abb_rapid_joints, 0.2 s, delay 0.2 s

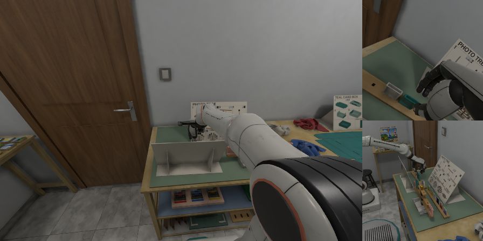R joints 0 -4 114 -10 37 -9, 607 19 124, 0 0 -100, 100 -1 0, 27, tips 21 42 177, 33 90 179, 9 90 178, -14 57 94, -31 56 84. Torso joints 387. Base. Camera 30 148 635, 84 -8 -53, -9 -100 0
MoveAbsJ [0.2,-3.9,114.5,-9.9,37.5,-9.4], vmax, fine, tool0;
g_MoveTo 26.8;
Set_thumb [21.1,42.2,177.1];
Set_index [33.3,90.3,178.6];
Set_middle [9.1,90.3,178.3];
Set_ring [-13.8,57.3,93.6];
Set_little [-30.5,55.8,84.3];
Set_torso [387.2];
Set_base [0.0,0.0,0.0];

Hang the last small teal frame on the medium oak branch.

MoveAbsJ [0.1,-3.7,114.7,-9.9,36.9,-8.9], vmax, fine, tool0;
g_MoveTo 26.9;
Set_thumb [21.1,42.3,177.1];
Set_index [33.6,91.0,178.7];
Set_ring [-13.9,57.5,93.5];
Set_little [-30.3,55.9,84.5];
